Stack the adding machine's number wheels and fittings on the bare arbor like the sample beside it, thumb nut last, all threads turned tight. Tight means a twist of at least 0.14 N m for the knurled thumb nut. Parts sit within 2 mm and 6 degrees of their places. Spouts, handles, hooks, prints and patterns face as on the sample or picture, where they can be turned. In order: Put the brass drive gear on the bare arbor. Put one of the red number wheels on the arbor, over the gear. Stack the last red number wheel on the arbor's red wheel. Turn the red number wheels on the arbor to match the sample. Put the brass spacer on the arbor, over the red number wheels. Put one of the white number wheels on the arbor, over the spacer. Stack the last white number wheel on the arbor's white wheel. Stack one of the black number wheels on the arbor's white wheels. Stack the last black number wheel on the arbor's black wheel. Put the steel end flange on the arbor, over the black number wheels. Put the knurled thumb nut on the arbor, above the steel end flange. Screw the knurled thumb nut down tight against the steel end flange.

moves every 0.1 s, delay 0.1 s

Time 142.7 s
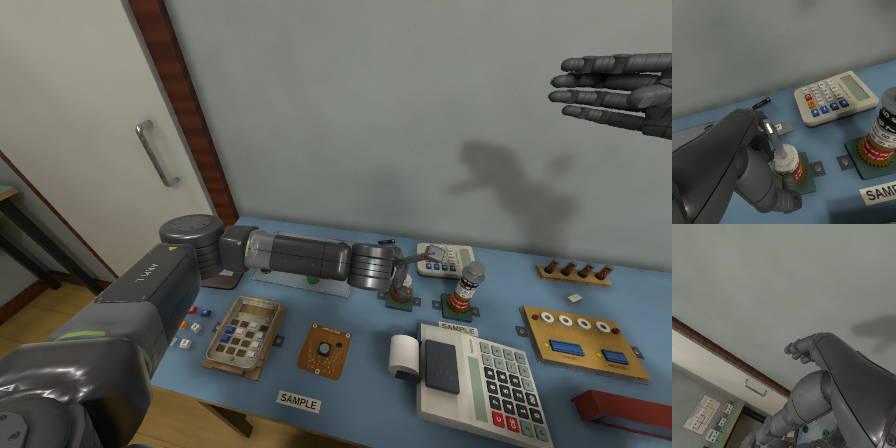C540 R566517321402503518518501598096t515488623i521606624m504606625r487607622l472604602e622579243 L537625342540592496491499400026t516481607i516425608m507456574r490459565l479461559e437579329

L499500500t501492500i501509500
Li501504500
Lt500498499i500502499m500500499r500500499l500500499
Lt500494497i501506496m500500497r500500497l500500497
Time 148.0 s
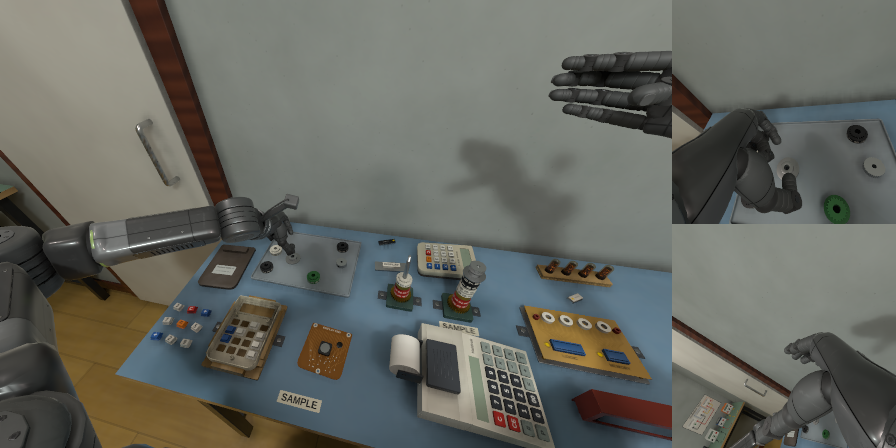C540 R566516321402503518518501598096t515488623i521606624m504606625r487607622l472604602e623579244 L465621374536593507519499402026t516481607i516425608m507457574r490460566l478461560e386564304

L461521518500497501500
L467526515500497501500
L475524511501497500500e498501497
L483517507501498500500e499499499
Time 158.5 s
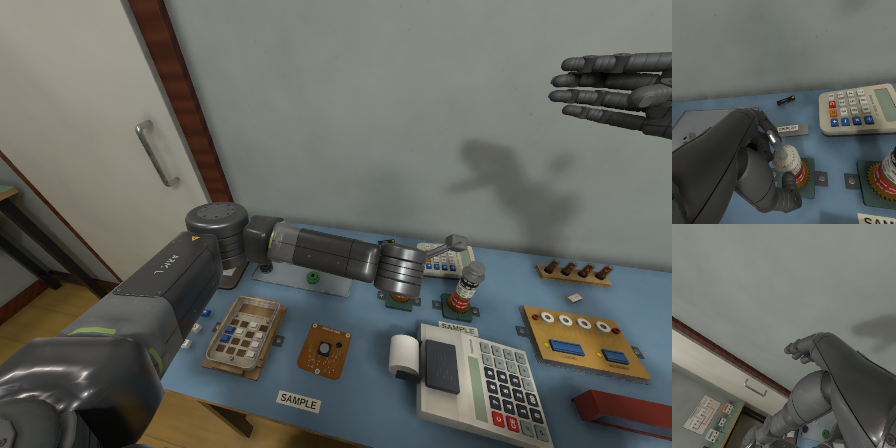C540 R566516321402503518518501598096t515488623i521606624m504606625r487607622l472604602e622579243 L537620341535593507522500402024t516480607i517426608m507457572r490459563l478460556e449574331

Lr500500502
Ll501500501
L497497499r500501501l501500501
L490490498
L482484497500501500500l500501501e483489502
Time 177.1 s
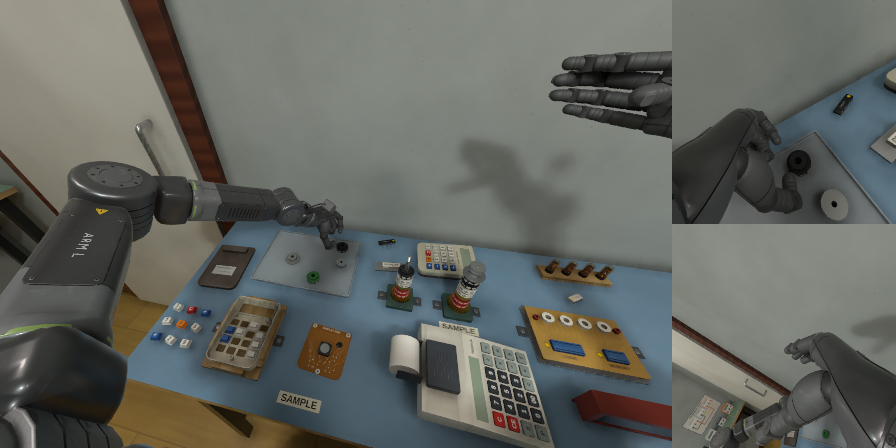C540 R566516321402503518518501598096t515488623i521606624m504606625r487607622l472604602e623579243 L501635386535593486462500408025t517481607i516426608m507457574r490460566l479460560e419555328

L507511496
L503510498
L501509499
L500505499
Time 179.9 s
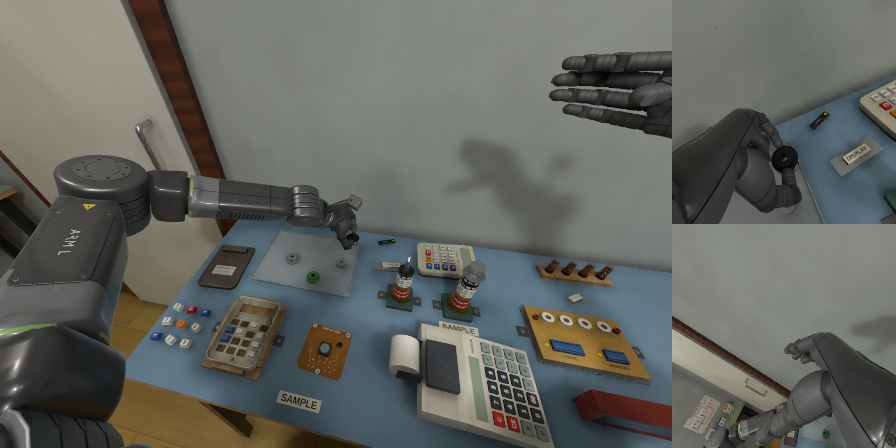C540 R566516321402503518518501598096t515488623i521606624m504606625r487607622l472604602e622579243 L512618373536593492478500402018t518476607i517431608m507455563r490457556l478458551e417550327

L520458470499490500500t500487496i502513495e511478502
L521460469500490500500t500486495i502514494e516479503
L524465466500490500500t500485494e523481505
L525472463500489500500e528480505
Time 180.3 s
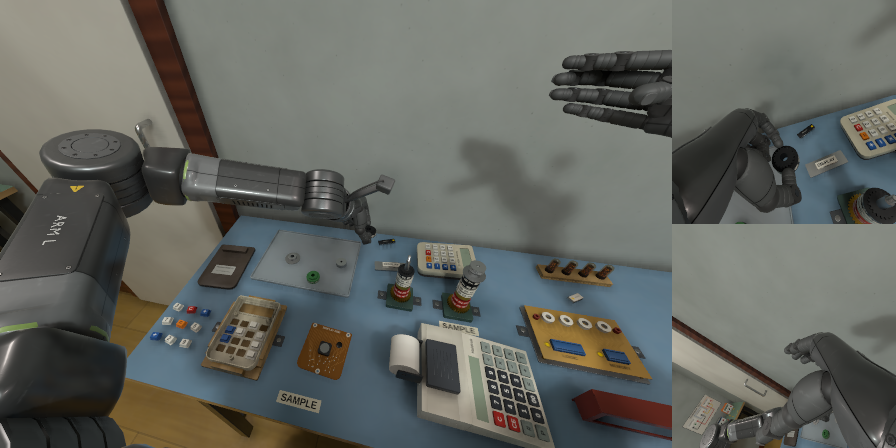C540 R566516321402503518518501598096t515488623i521606624m504606625r487607622l472604602e622579243 L521601360537593498493500400018t518476607i517431608m507455563r490457556l478458551e424541328

L527482461500490500500
L528491461499491500500
L523497467499493500500
L516499475500495500500
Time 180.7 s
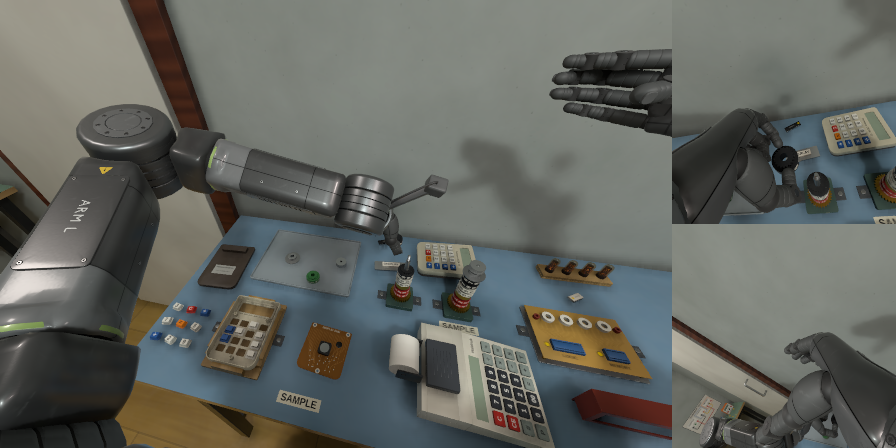C540 R566516321402503518518501598096t515488623i521606624m504606625r487607622l472604602e622579244 L532596344538593502506500400018t518476607i517431608m507455563r490457556l478458551e438536330

L507499487500497500500
L502499495t500489496i502511496
Lt499493497i501507497m500500499
hold
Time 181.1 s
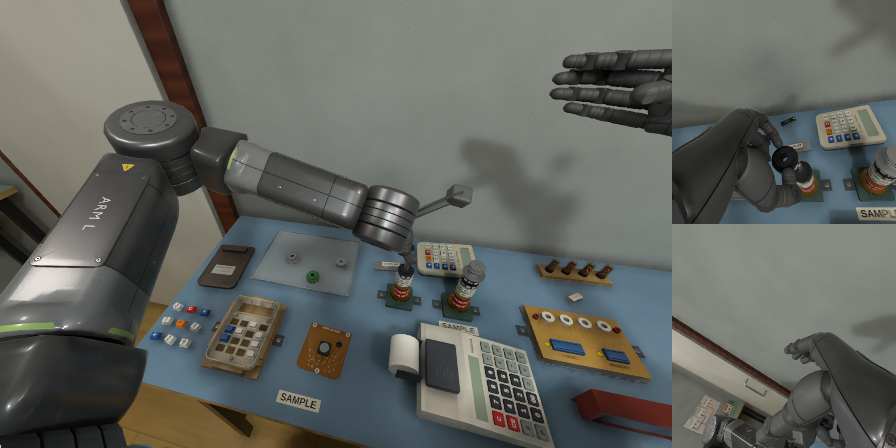C540 R566516321402503518518501598096t515488623i521606624m504606625r487607622l472604602e622579244 L534596341537593503509500400018t518476607i517431608m507455563r490457556l478458551e443536331

hold
hold
L498499500
hold
hold
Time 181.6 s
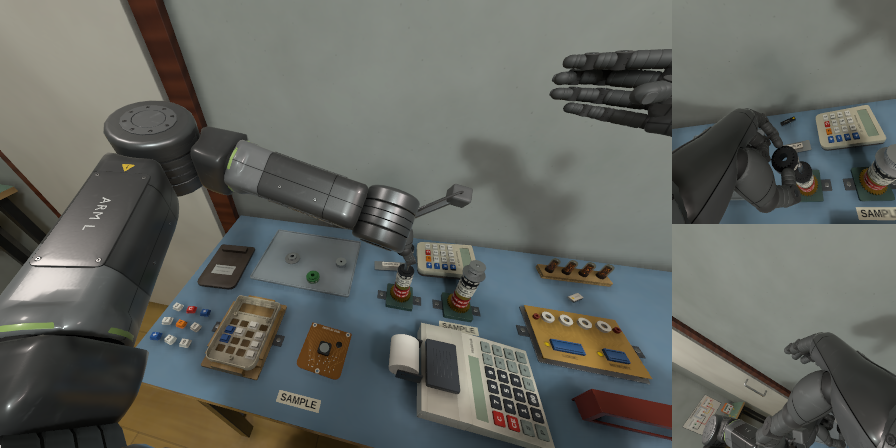C540 R566516321402503518518501598096t515488623i521606624m504606625r487607622l472604602e622579244 L534596341537593503509500400018t517476607i517431608m507455562r490457556l478458551e442536331

hold
L506503500500499500500
L512506501
L509508501e514503501
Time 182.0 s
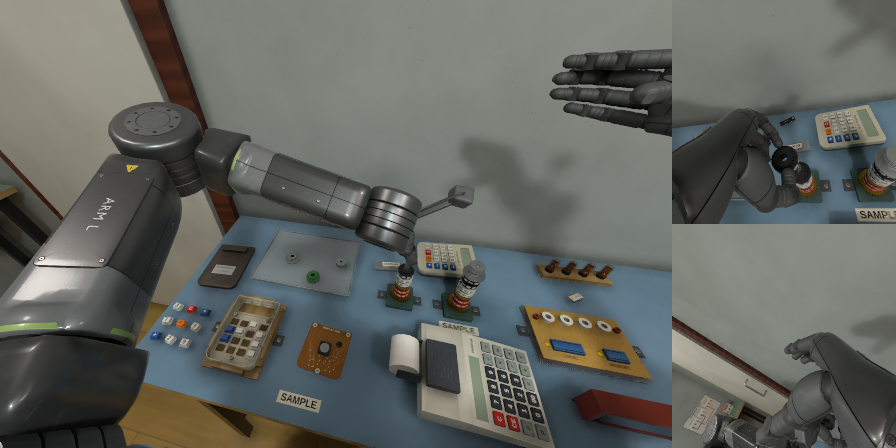C540 R566516321402503518518501598096t515488623i521606624m504606625r487607622l472604602e622579244 L537599342537593503510500400018t517476607i517431608m507455562r490457556l478458551e446537331

L503509500e506501501
L499510499
L498512499
L498512499
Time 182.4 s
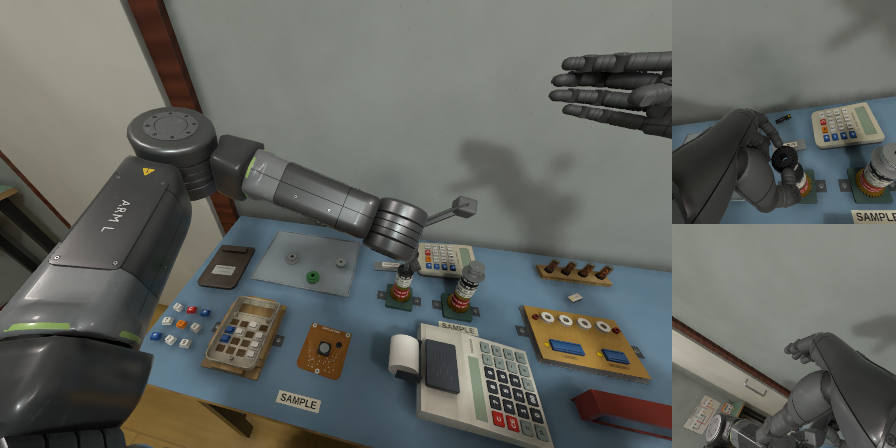C540 R566516321402503518518501598096t515488623i521606624m504606625r487607622l472604602e622579243 L537604342537593503510500400018t517476607i517431608m507455562r490457556l478458551e447539332

L499512500
L499507500
L499502499
hold
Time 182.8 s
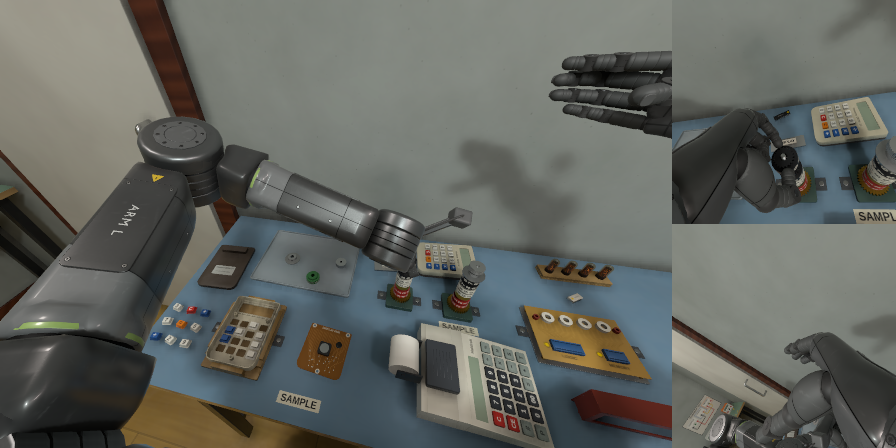C540 R566516321402503518518501598096t515488623i521606624m504606625r487607622l472604602e622579243 L537607342537593503510500401018t517476607i517431608m507455562r490457556l478458551e448541332

hold
L499505500
L499511500500499500500
L498513499
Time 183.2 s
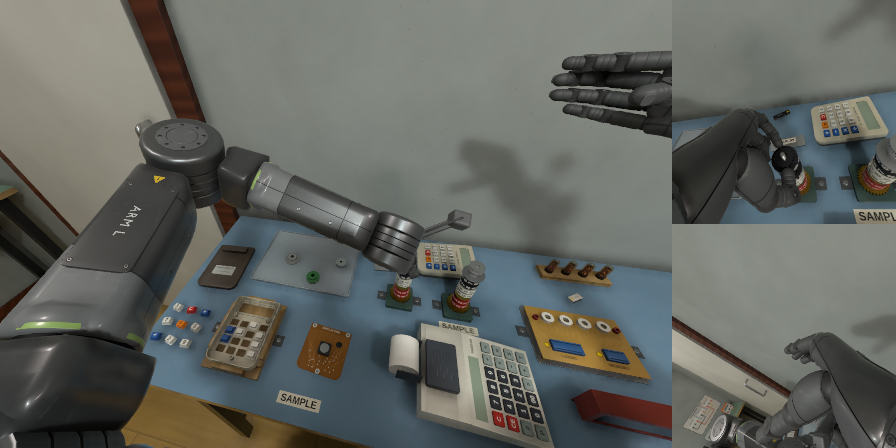C540 R566516321402503518518501598096t515488623i521606624m504606625r487607622l472604602e622579243 L537610342537593504511500401018t517476607i517431608m507455562r490457556l478458551e448543332

L499510499
L499505499
Lt500495498i501505498
Lt500498499i500502499
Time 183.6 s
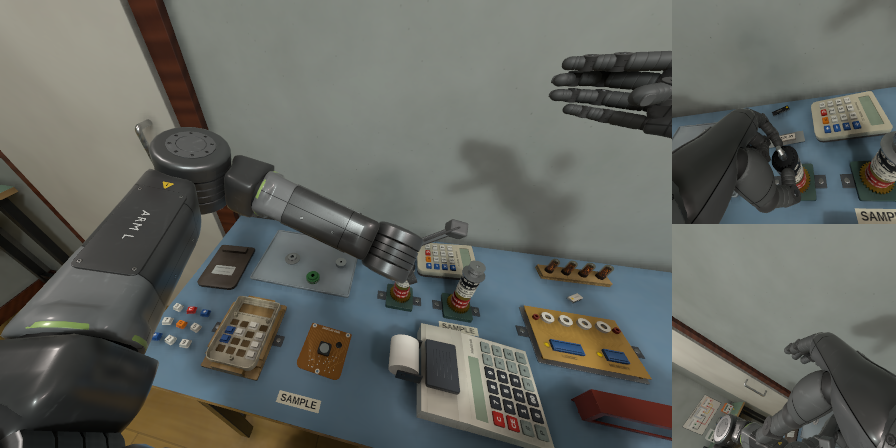C540 R566516321402503518518501598096t515488623i521606624m504606625r487607622l472604602e622579243 L537612342537593504511500401018t517476607i517431608m507455562r490457556l478458551e449545333

Lt500501500i500499500
Lt500502500
Lt500503500i500498500
Lt500503500i500497500
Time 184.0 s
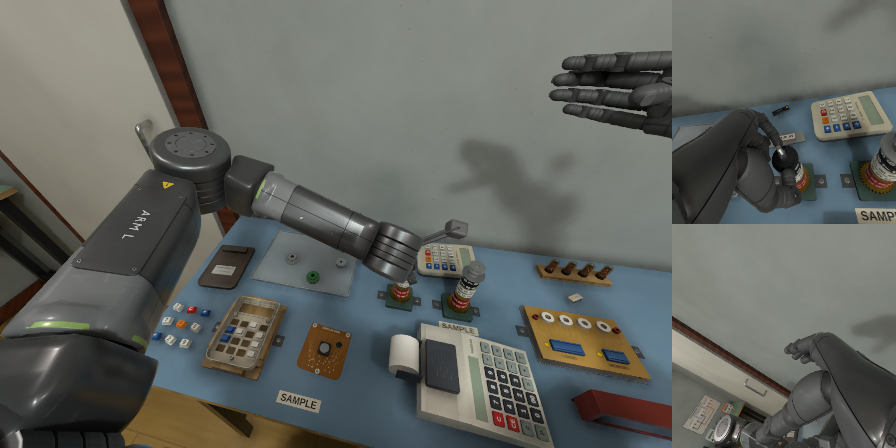C540 R566516321402503518518501598096t515488623i521606624m504606625r487607622l472604602e622579243 L537612342537593504511500401021t517478606i517430608m507455562r490457556l478458551e449545333

Lt499503500i499496500m500501505r500500503l500502503
Lm500501506r500501504l501503505
Lm500500506r500502507l500501503
Lm500500506r500501504l501501505
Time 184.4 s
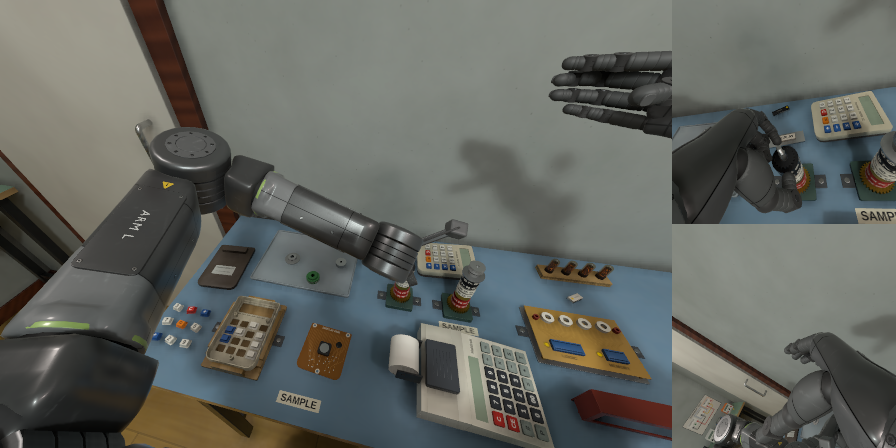C540 R566516321402503518518501598096t515488623i521606624m504606625r487607622l472604602e622579243 L537612342537593504511500401025t516481606i516426608m507456568r490459560l478460555e449545333

Lm500500505r500499503
Lm500501504r500500502l501501504
Lr500500502
L497498500
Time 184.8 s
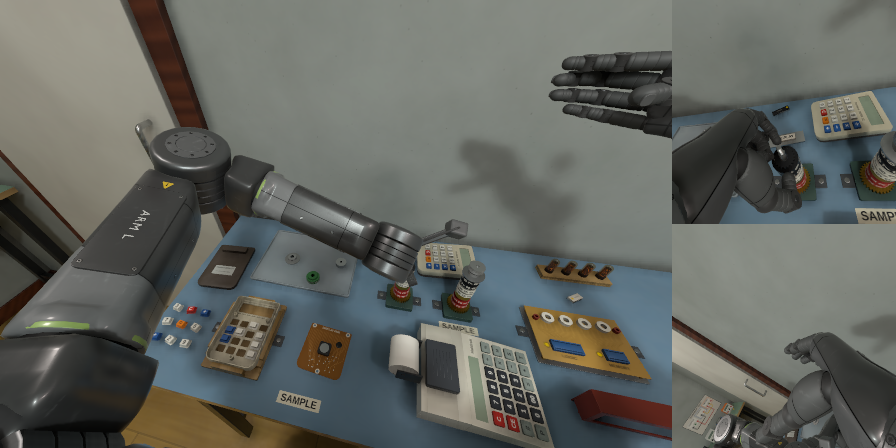C540 R566516321402503518518501598096t515488623i521606624m504606625r487607622l472604602e622579243 L537612342537593504511500401025t516481606i516426608m507457573r490459564l479461559e449545333

L490491499m500500501r500501501e490492499
L480484499500501500500t500498500i500503499r500501501e480486497
L469485505500504500500t501496500i501505500
L461491513500508500500
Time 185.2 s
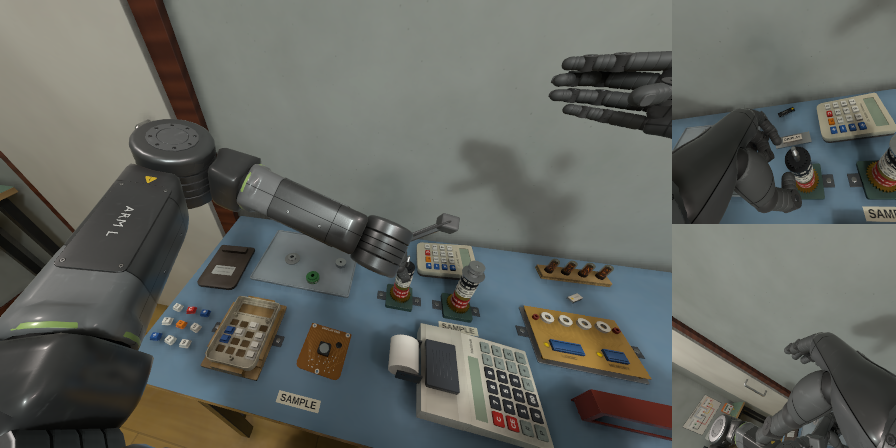C540 R566517321402503518518501598096t515488623i521606624m504606625r487607622l472604602e622579244 L528608343537593502507500400020t517478606i517429608m507457574r490460566l479461560e440541332

L455498520500511500500
L453503523500513500500e439503483
L456513523500513501500
L461520520500513501500t500499499i501504498m500500499l500500499
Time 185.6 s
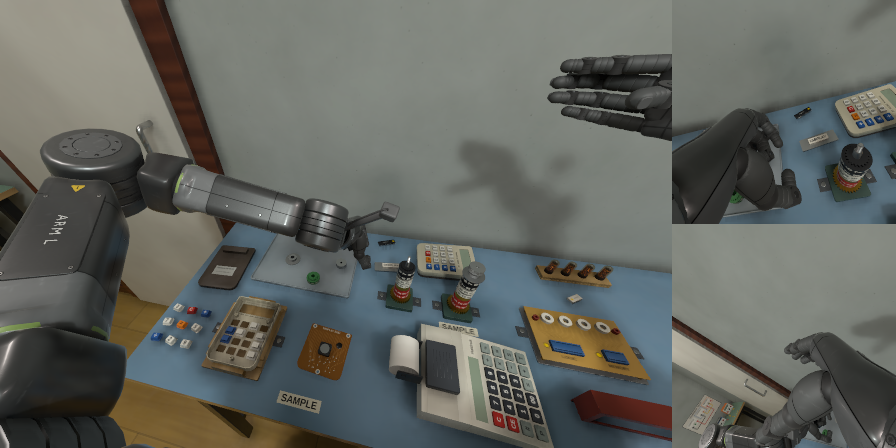C540 R566517321402503518518501598096t515488623i521606624m504606625r487607622l472604602e623580243 L512610352536593497491500400018t517477606i517431608m507457574r490460566l479461560e416543326

L470523515500510500500t500501500i500500499m499500500l500499500
L480518511500507500500t499500500i500502499
L490510505t500499501i499498501
Lt500498500
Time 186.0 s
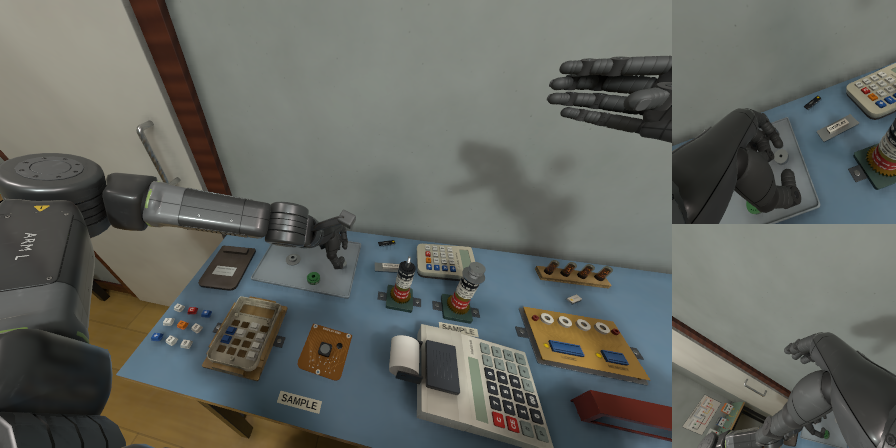C540 R566517321402503518518501598096t515488623i521606624m504606625r487607622l472604602e623580243 L503618357535593492480499402017t517476606i517432607m506457574r490460566l479460560e407548322

L500499499501500500500l500501500
hold
L500499499500500500500
hold
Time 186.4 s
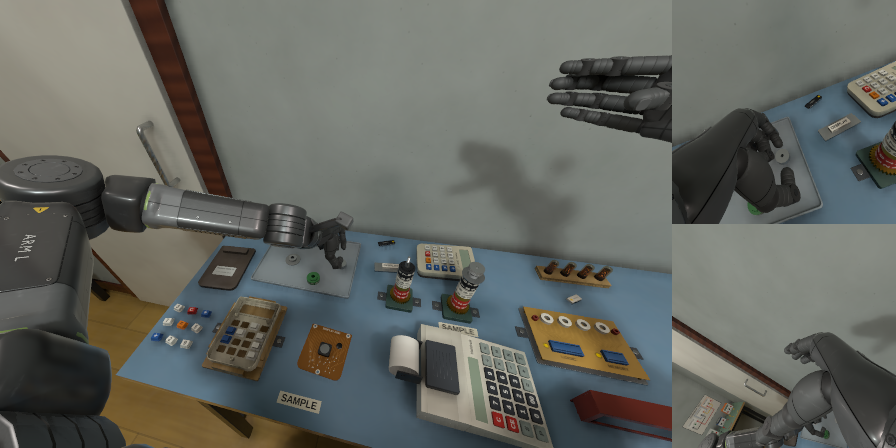C540 R566517321402503518518501598096t515488623i521606624m504606625r487607622l472604602e622580243 L503618357535593492480500402016t517475606i517431608m506457574r490460566l478461560e407548322

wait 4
L501498499
hold
L500499499
hold
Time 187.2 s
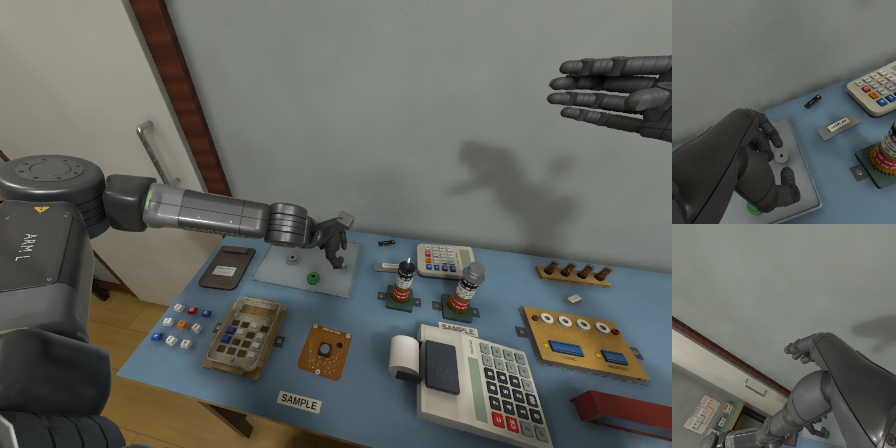C540 R566517321402503518518501598096t515488623i521606624m504606625r487607622l472604602e622580243 L503618357535593492480500402016t517475606i517431608m506457574r490460566l478461560e407548322

hold
L490499503500498500500
L478499508500497500500
L467499514500495500500e479500486
L461500517500493500500e478499484
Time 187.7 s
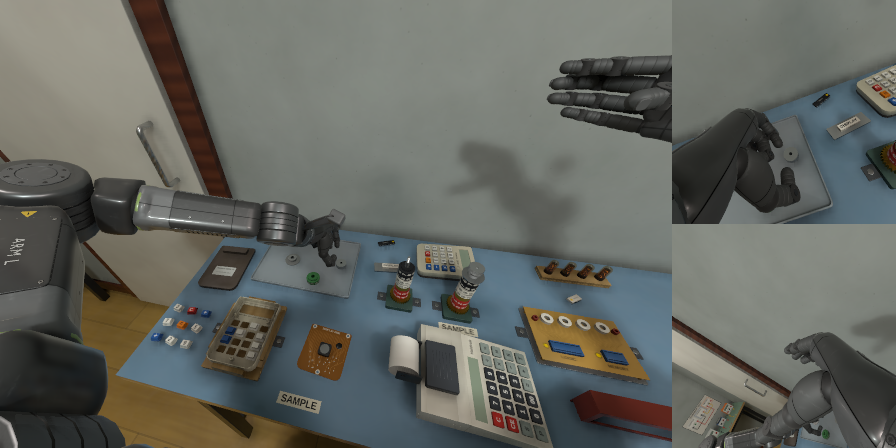C540 R566517321402503518518501598096t515488623i521606624m504606625r487607622l472604602e622580243 L495618361535593494484500401016t517475606i517431608m506457574r490460566l478461560e401548319

L457503518500492500500e476501482
L457506518500492500500
L459512518500492500500
L461517517500493501500
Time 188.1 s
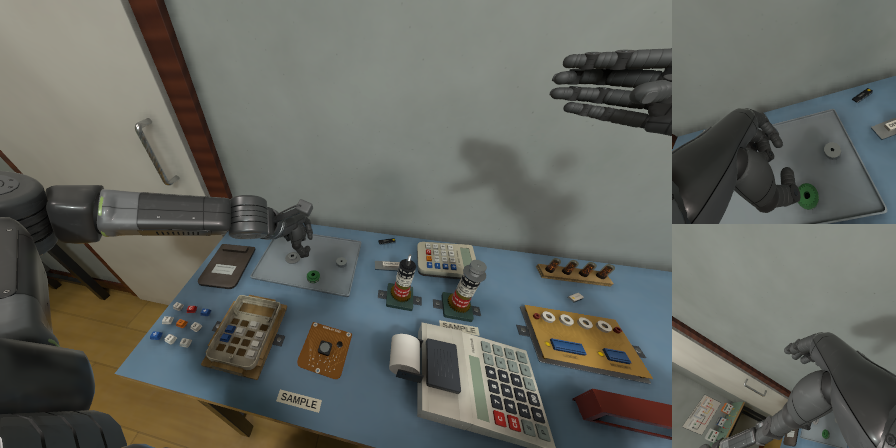C540 R566516321402503518518501598096t515488623i521606624m504606625r487607622l472604602e623579244 L477620369536593498495499400016t517475606i517431608m506457574r490460566l478461560e392549311

L465525515500494501500
L470527512501494501500
L477523509501494500500
L485516506500496500500
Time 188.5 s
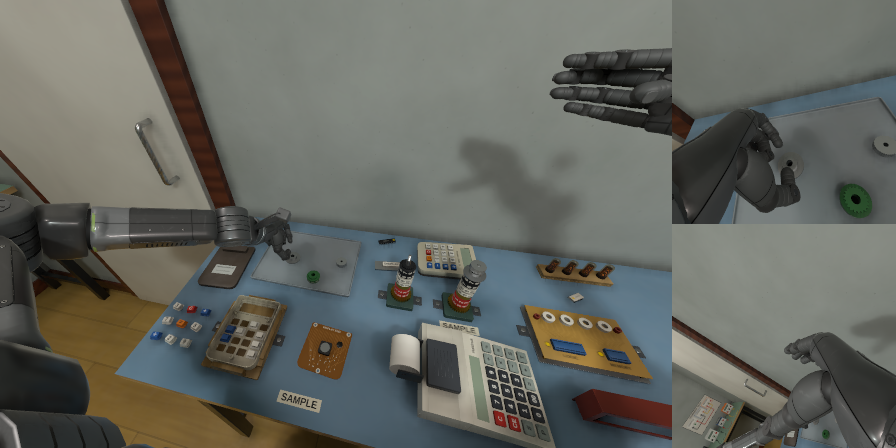C540 R566516321402503518518501598096t515488623i521606624m504606625r487607622l472604602e623579244 L464631375536593501504500400016t517475606i517431608m506457574r490460566l478461560e389554308

L492508503500498500500
hold
hold
hold
L506503500
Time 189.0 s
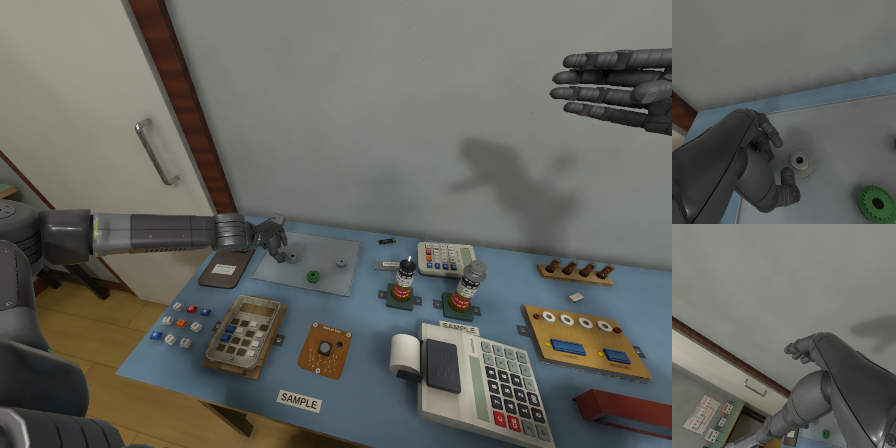C540 R566516321402503518518501598096t515488623i521606624m504606625r487607622l472604602e623579244 L462633376536593502506500400016t517475606i517431608m506457574r490460566l478461560e389555308

L511508501
L511511500
L507511500
L504511499
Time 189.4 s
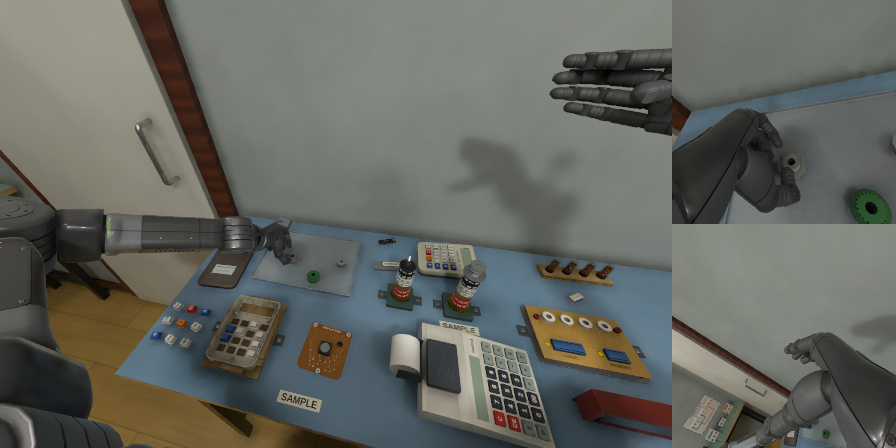C540 R566516321402503518518501598096t515488623i521606624m504606625r487607622l472604602e623579243 L466638376535593502506500400016t517475606i517431608m506457574r490460566l478461560e392556311

L501509499
hold
L501500499
L501499499
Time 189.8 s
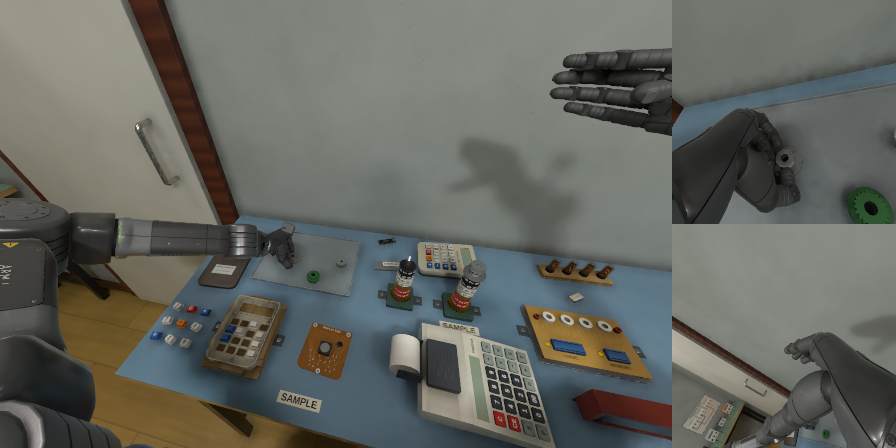C540 R566516321402503518518501598096t515488623i521606624m504606625r487607622l472604602e623579244 L467641376536593502506500400016t517475606i517431608m506457574r490460566l478461560e393558312

Lt501495500i501506500
Lt501489500i502511500
Lt500499500i500502499
Lt500498499i500502498m501500498r500500498l501499498
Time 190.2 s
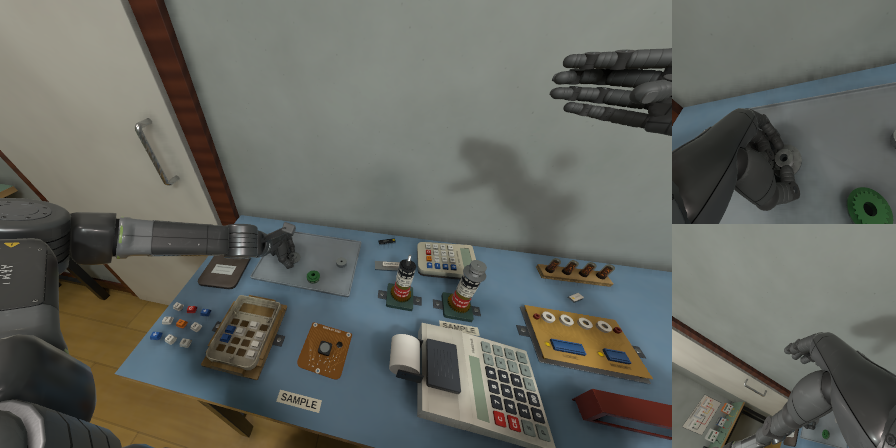C540 R566516321402503518518501598096t515488623i521606624m504606625r487607622l472604602e623579244 L467641376536593502506500400009t517470607i518436609m506457574r490460566l478461560e393558312

Lt501495497i501505496m501500497r500500497
Lt501494497m500500497r500500497l501499497
Lt501493497i501507498m500500497r500500497
Lm500500497r500500497l501500498
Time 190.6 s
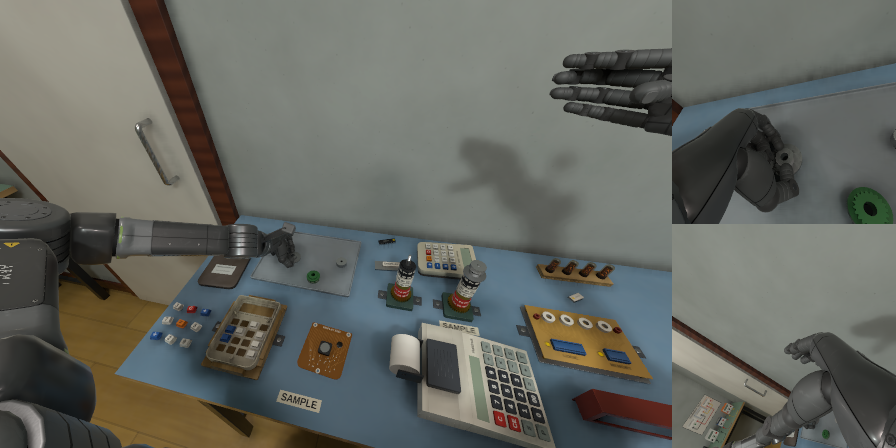C540 R566516321402503518518501598096t515488623i521606624m504606625r487607622l472604602e623579244 L467641376536593502506500400009t518470606i518436607m506457571r490460563l479460557e393558312

Lm500500497r500500497l500500498
Lt501492497m500500497r500500497l500500498
Lm500500497r500499497l500500498
hold
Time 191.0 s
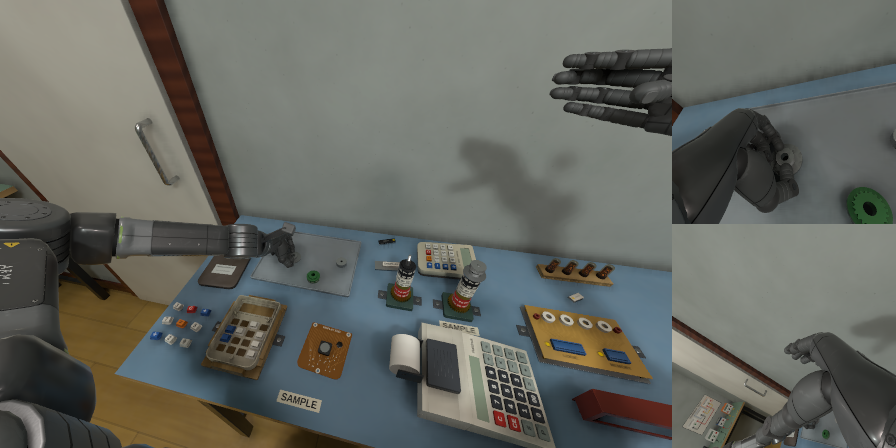C540 R566516321402503518518501598096t515488623i521606624m504606625r487607622l472604602e623579244 L467641376536593502506500400008t517470606i518436608m506456567r490460559l479460554e393558312

Lm500500497r500499498l500499498
hold
hold
L501491498m500499499r500499499l500499499
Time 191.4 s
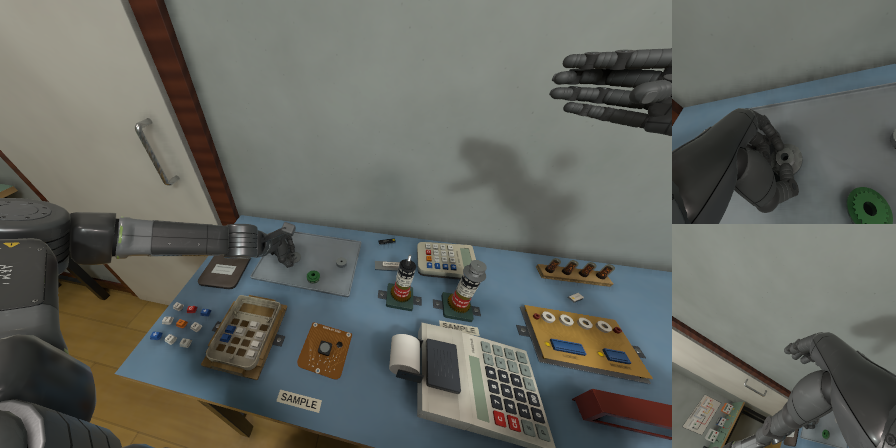C540 R566516321402503518518501598096t515488623i521606624m504606625r487607622l472604602e623579244 L467641376536593502506500400008t517470606i518436608m506456564r490459557l478459552e393558312

L504483497
L513475494500502500500t501492497i501508497m500499499r499499499
L521471489500504500500
L528466486500505500500
